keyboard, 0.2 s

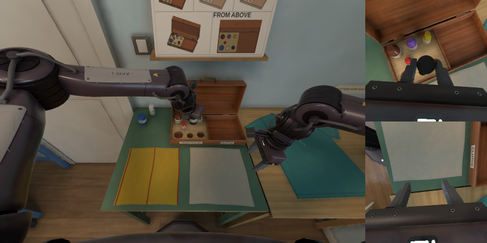R 269 485 240, -14 99 1, 5 0 100, 64. L 49 457 448, 24 85 47, 89 0 -46, 37. Base. Head 0 48. Camera 1433, 0 75 67, 100 0 0

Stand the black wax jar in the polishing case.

L> d29 f24 s12 q2 x10
